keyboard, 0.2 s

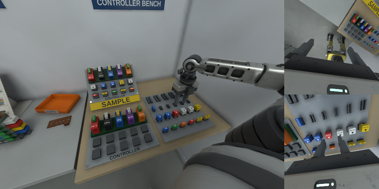R 205 365 401, 0 100 0, 95 0 31, 40. L -331 1 76, 0 100 0, 81 0 58, 110. Base. Head -36 38. Camera 473, 0 62 78, 100 0 0

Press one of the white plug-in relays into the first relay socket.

R> d23 f18 w2
